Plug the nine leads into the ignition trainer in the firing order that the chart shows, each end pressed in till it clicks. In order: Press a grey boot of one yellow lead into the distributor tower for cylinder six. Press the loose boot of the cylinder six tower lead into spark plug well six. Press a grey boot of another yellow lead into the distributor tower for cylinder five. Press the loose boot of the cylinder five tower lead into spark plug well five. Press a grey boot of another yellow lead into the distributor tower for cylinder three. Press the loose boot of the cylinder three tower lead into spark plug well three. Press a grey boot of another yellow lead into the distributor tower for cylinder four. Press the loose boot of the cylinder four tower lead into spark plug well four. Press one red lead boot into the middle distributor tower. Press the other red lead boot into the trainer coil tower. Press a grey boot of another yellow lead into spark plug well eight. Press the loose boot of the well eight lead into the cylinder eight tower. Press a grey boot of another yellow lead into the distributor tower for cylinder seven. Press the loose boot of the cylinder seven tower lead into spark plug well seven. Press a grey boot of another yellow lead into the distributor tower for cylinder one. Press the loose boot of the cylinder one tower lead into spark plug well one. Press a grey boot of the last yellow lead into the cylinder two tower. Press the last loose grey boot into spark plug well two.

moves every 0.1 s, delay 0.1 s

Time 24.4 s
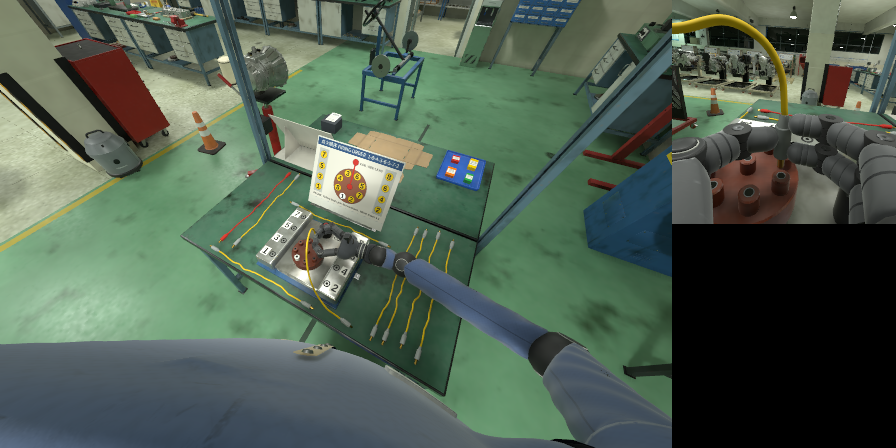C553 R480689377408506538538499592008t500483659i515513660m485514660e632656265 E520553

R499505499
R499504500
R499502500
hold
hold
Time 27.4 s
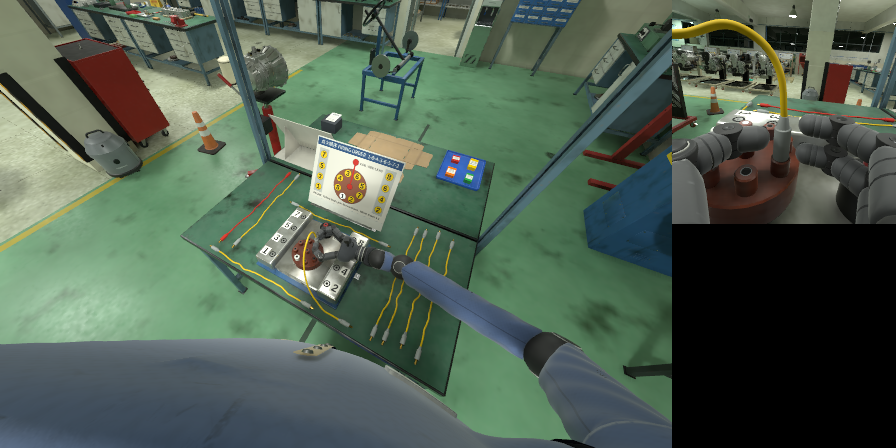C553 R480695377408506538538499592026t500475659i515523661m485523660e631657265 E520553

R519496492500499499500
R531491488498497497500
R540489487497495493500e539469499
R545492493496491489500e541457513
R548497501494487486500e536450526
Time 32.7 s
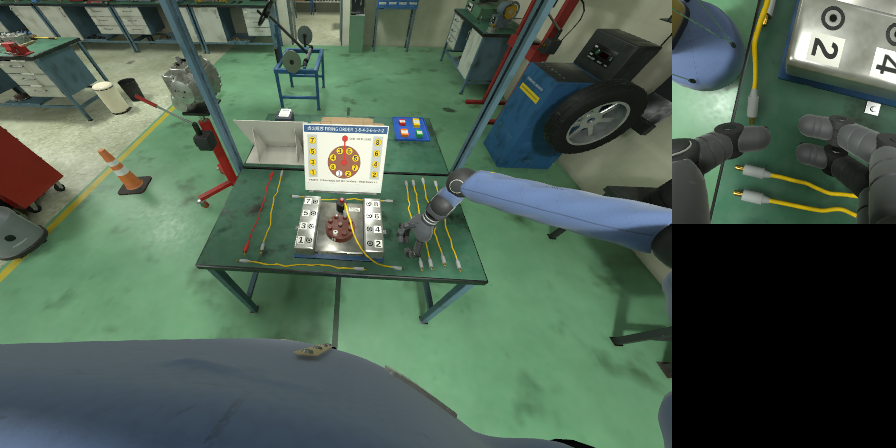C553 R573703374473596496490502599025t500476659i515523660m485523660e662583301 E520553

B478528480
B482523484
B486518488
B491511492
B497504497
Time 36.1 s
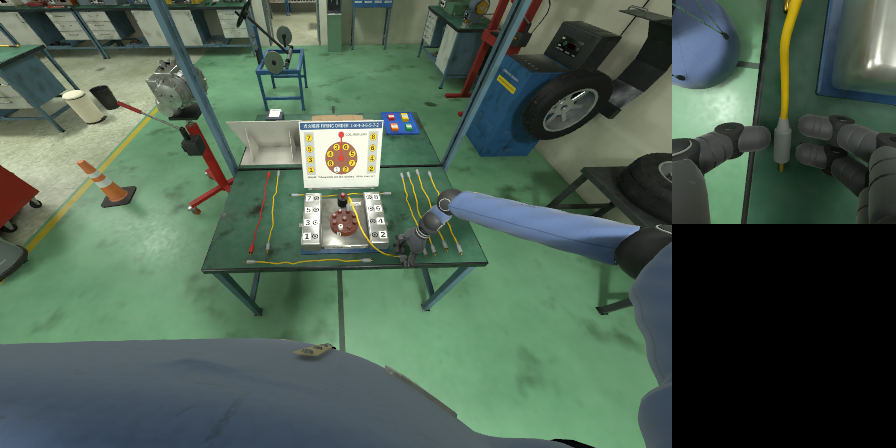C553 R573726374475597496492502600023t500477659i515522660m485522660e656595301 E520553

Rt500503500i500495500m500495500
Rt500503500i500495500m500495500
Rt500503500i500495500m500495500
Rt500498499i500495500m500500499
Rt500506496i500496498m500494497
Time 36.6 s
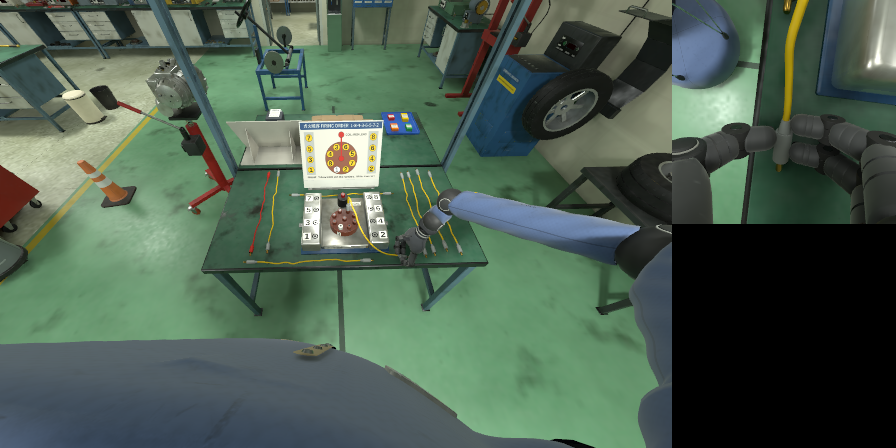C553 R573725374475597496492502600011t500481659i515515660m485516661e656595301 E520553

Rt500513491i500491494m500489493
Rt500519489i500488492m500485492
R499493500t500518489i500486492m500485492
R499483500
R499471500500501503500t500517490e510486495
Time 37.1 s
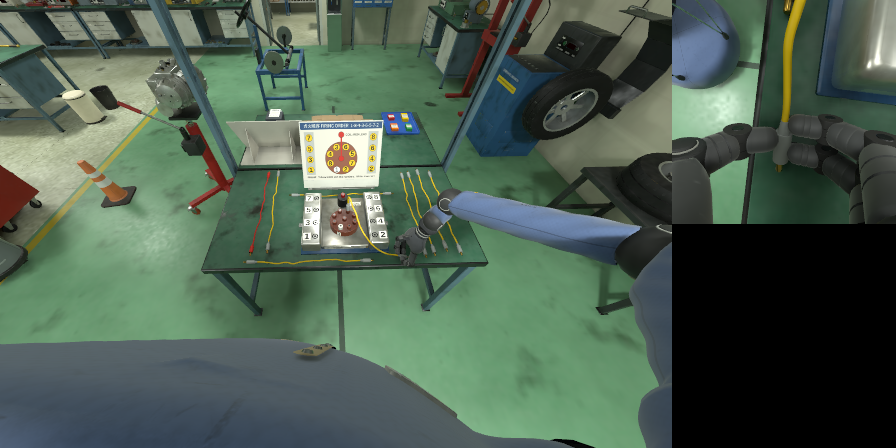C553 R573724374475597496492502600007t500483657i515513659m485514659e657593301 E520553

R500461499500502509500m500484492e518485485
R498458507500504515500e519491480
R495463521500505520500e512500484
R490472534500505522500
R488479543500506524500
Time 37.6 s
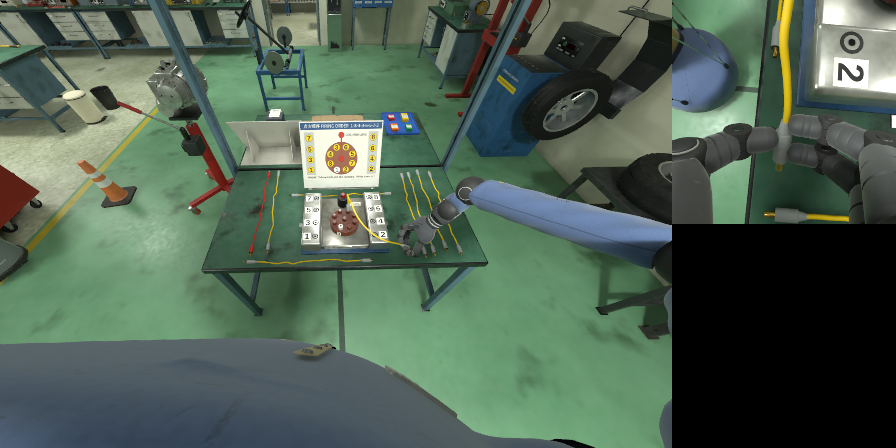C553 R572706378456590499497500600007t500484658i515513659m485514660e664589294 E520553

R486485546501506524500
R486488545502506524500
R487488544502507524500
R487487543503507524500e480528509
R486487543504506523500
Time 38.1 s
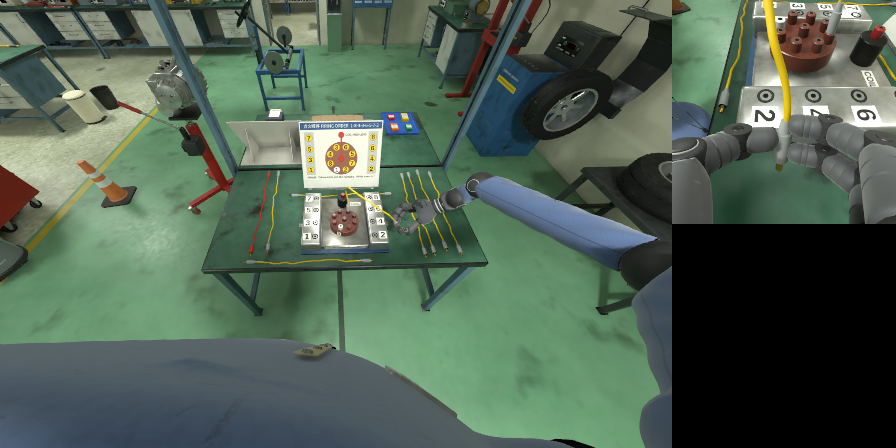C553 R565697402423563506508500600007t500484658i515513659m485514660e658600296 E520553

R485488544505506523500
R482490545505507523500
R477494542505507523500
R472500533505506521500
R467509520505505517500
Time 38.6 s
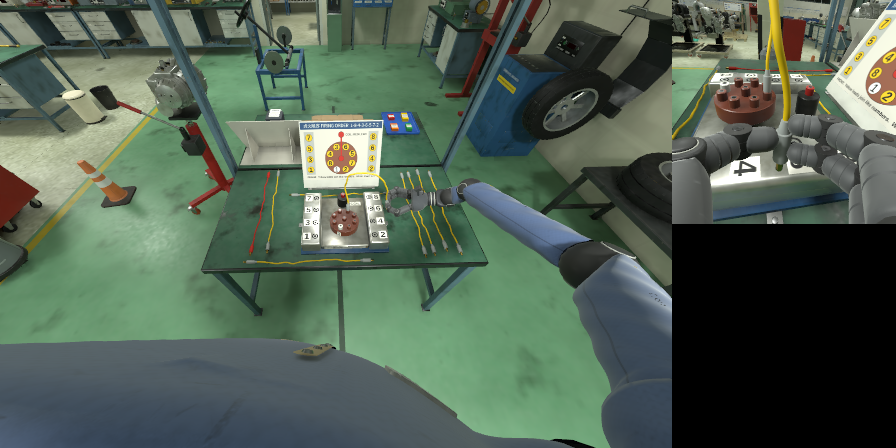C553 R555690428404522519519498598007t500484658i515513659m485514660e636618307 E520553

R468514509504504512500
R474513504502503506500
R483508503
R491503501
hold
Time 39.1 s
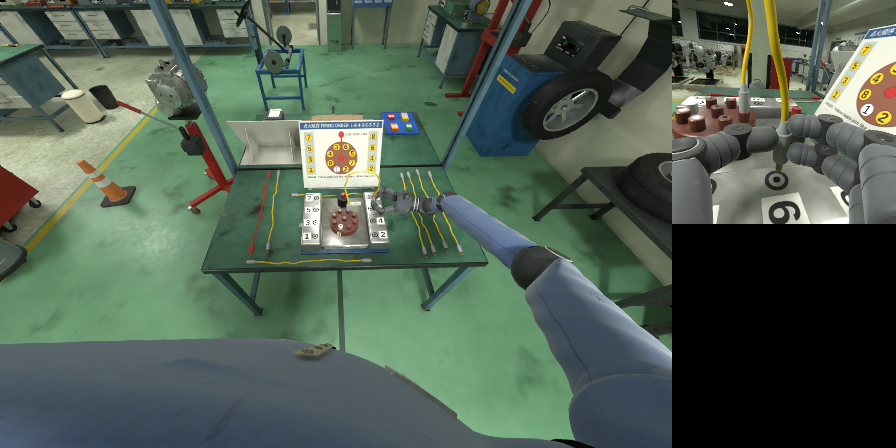C553 R543695433403507523523497597007t500484658i515513659m485514660e625627309 E520553

hold
hold
R498500499500501496500
R498502498500501494500
R498503497500500495500
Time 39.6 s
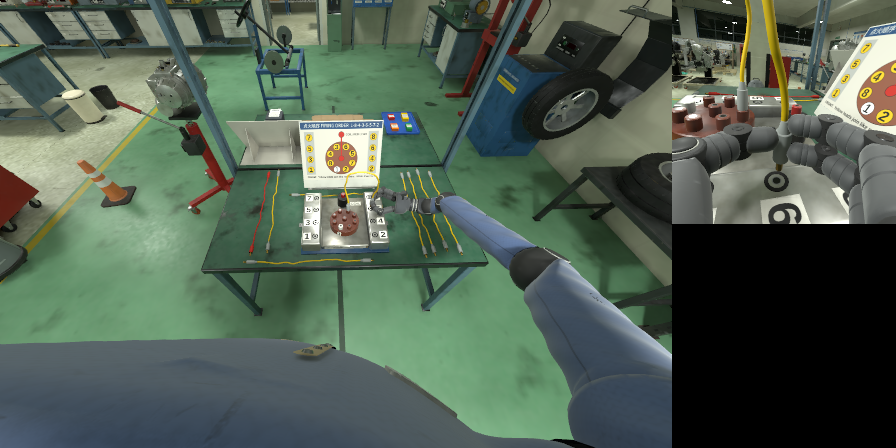C553 R543697433404510525524496597007t500484658i515513659m485514660e627627307 E520553

R498503498500500496500
R498504499
R498504499
R498504499
R499504499
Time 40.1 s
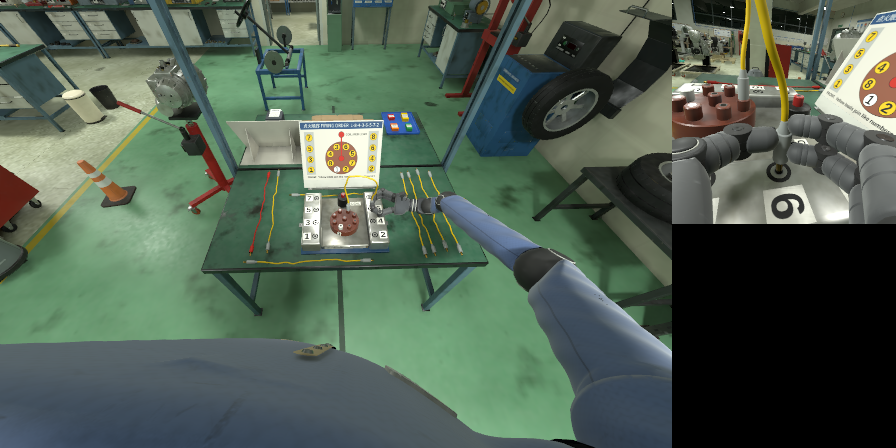C553 R542699433404514525524495597007t500484658i515513659m485514660e626627308 E520553

hold
hold
hold
R498503499
R498507499
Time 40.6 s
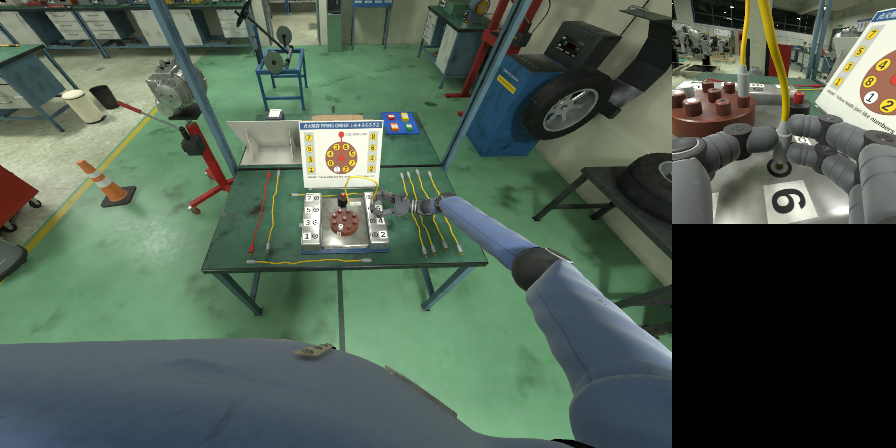C553 R542701433404514525524495597007t500484658i515513659m485514660e625627308 E520553

R499509499
R499509500
R499509499
R499510499
hold
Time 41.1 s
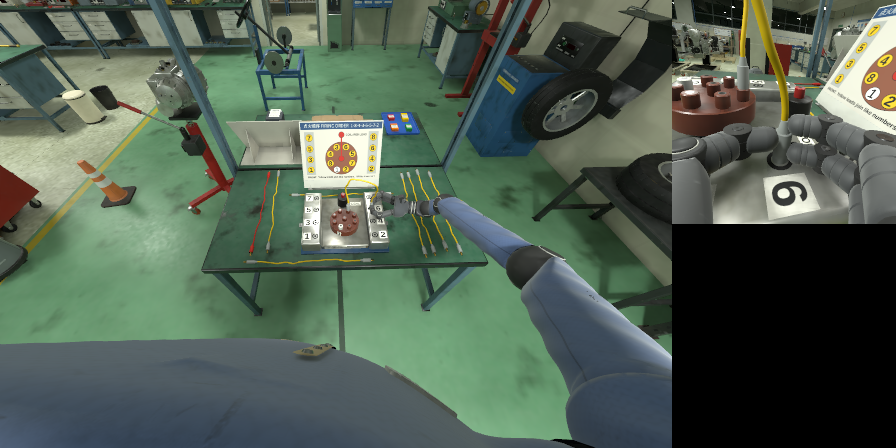C553 R543704433404514525524494597007t500483658i515513659m485514660e623628310 E520553

R498505499500500499500
R498502499
R498498499
R498497499
hold
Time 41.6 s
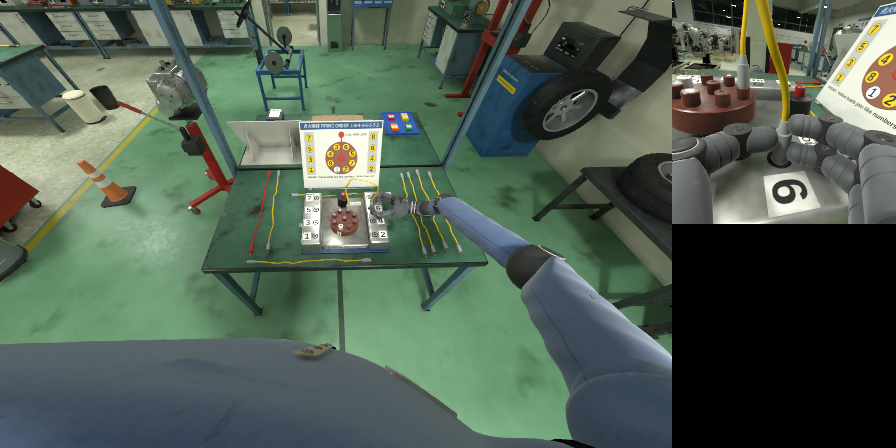C553 R543704433404515524524494597007t500483658i515513659m485514660e623628310 E520553

hold
R498498498
hold
R499498499
hold
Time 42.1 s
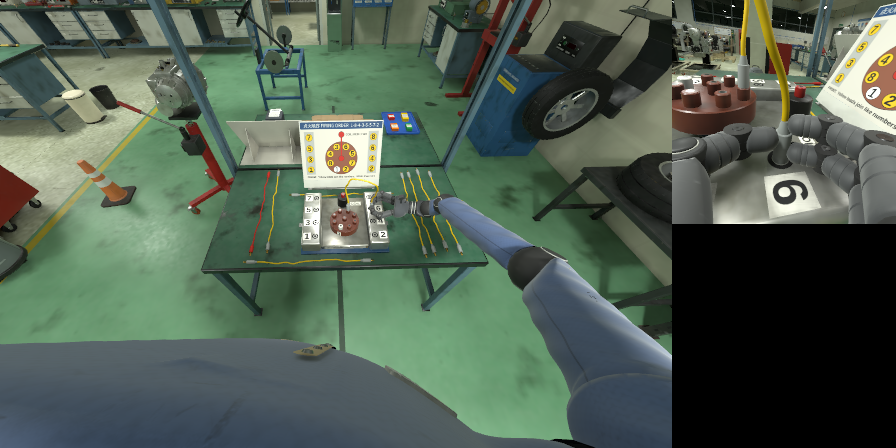C553 R542704432404515524524494597007t500483658i515513659m485514660e624628309 E520553

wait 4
Rt500518490
Rt500511493i500492495m500491494
Rt500500499i500503499m500502498
Rt500493501i500510501m500508500
Rt500492501i500510501m500509500
Rt500492502i500508501m500508501
Rt500497500i500503500m500503500
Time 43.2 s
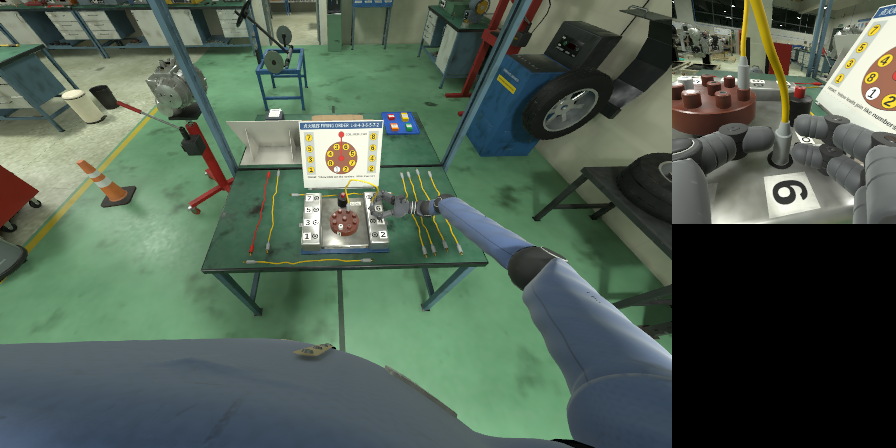C553 R543703432404514524524494597020t500478658i515520660m485520660e624628309 E520553

hold
R501499498
R510497496t500501500
R520494493499499499500
R532489490498498497500
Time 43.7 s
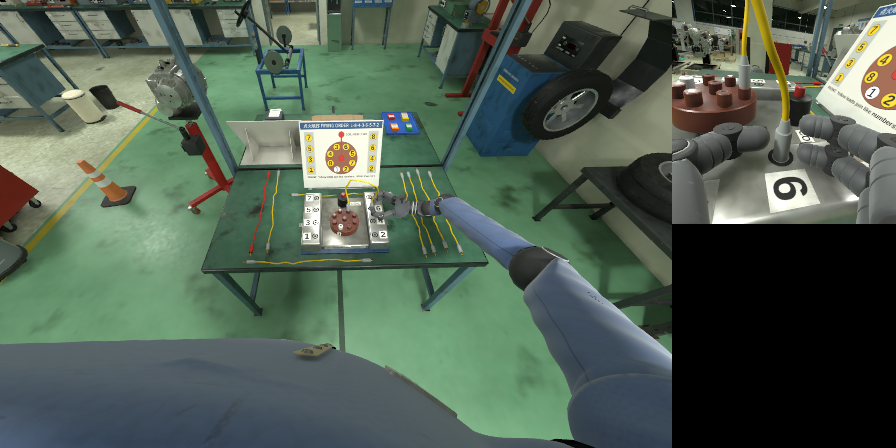C553 R545703432404515524524494597026t500475658i515523660m485523660e625627308 E520553

R535484485495497493500
R529479473491495486500
R514477461489493481500
R497480454488492479500e536461491
R483486452489492479500e525466497
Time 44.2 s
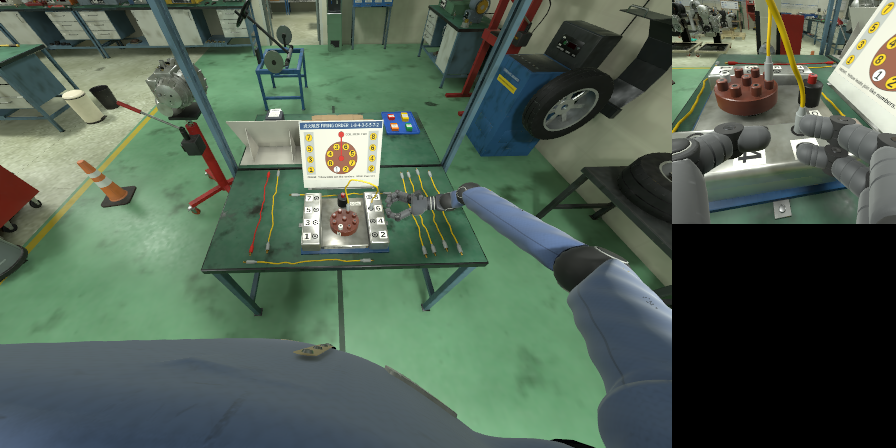C553 R559695420408535516518502598025t500476658i515523660m485523660e644615301 E520553

R474490454491492479500e515471503
R470493455492493479500e507475508
R470495456494493478500e501476514
R470498454495493476500e496476518
R471503453497493474500e490478523
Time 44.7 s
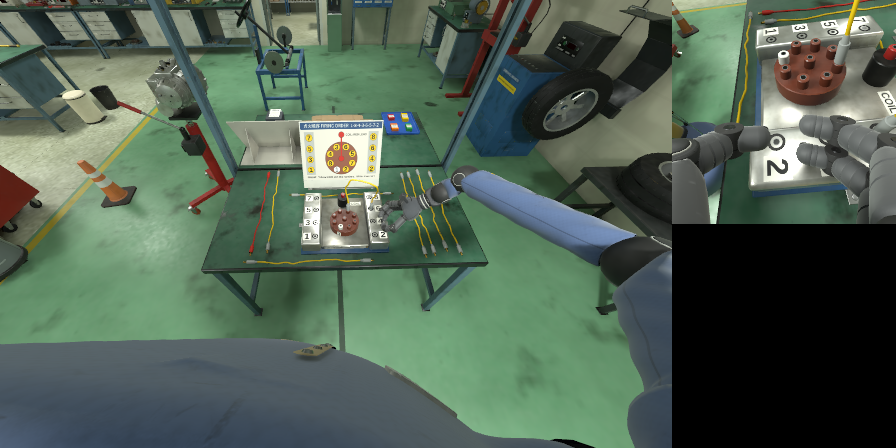C553 R546692393430572497509513599025t500476658i515523660m485523660e654598301 E520553

R472506452499492473500e484480528
R475510452500492473500e478483531
R477515454502493472500e469486536
R480523460504493471500
R483529467505494471500e447495545
